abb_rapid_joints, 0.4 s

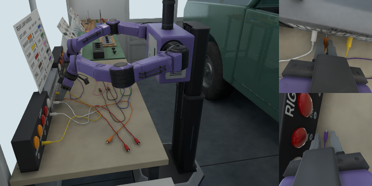R joints 95 41 76 87 -83 -109 153, 619 -304 63, 28 -49 -83, -92 -38 -9, 30. L joints 87 29 86 88 -96 -84 91, 635 89 46, 50 1 -86, 1 -100 0, 12. Torso joints 712. Base. Camera 423 1214 626, -16 -87 -46, -98 18 0
T_ROB_R: MoveAbsJ [95.5,41.0,75.7,87.0,-83.0,-109.2,152.6], vmax, fine, tool0;
T_ROB_R: g_MoveTo 30.0;
T_ROB_L: MoveAbsJ [86.9,29.0,85.9,88.5,-96.1,-83.7,90.5], vmax, fine, tool0;
T_ROB_L: g_MoveTo 12.5;
Set_torso [712.1];
Set_base [0.0,0.0,0.0];

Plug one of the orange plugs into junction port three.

T_ROB_R: MoveAbsJ [95.1,40.4,75.8,85.7,-83.3,-108.7,151.8], vmax, fine, tool0;
T_ROB_L: MoveAbsJ [86.6,25.6,86.1,80.7,-95.6,-81.1,85.4], vmax, fine, tool0;
T_ROB_L: g_MoveTo 0.5;
Set_base [-0.3,0.0,0.0];
